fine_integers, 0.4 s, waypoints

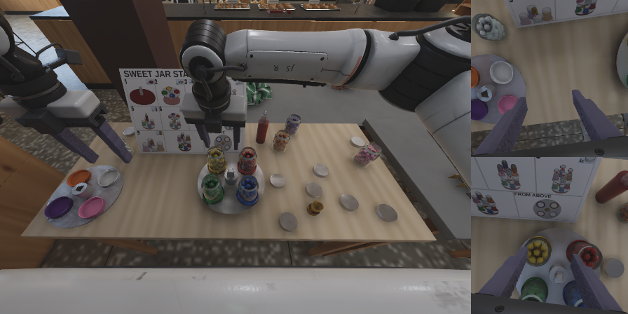R 453 40 158, 22 -1 -98, -9 -100 -1, 72. L 380 315 188, 0 0 -100, 1 -100 0, 76. Base. Head 0 53. Camera 144 0 500, 60 0 -80, 0 -100 0
45326,4041,15791,31168,-1379,3407,7225,38044,31515,18842,-31415,-89,-35,7581,0,0,0,11,9214

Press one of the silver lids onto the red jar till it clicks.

43003,-6577,18244,30270,-7357,1369,7225,38030,31475,18867,-31407,-90,-36,7581,-18,-1,0,2,9209
